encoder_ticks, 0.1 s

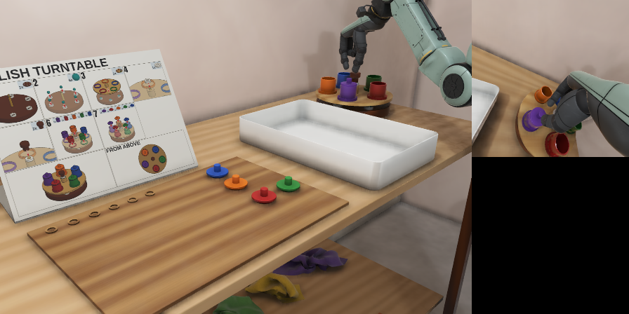R joints 20 21 111 1 -93 0, 644 -185 968, 4 0 -100, 94 -34 3, 11, tips 20 35 149, 20 78 150, 8 52 90, -13 48 80. Torso joints 645. Base. Camera -123 1044 1245, 67 -64 -38, -69 -72 -1
2280,2289,3306,2056,991,2051,11,20,35,149,20,78,150,8,52,90,-13,48,80,645,0,0,2048

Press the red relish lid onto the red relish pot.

2280,2288,3306,2055,993,2051,11,20,35,149,20,78,150,7,52,89,-13,49,79,645,0,0,2048
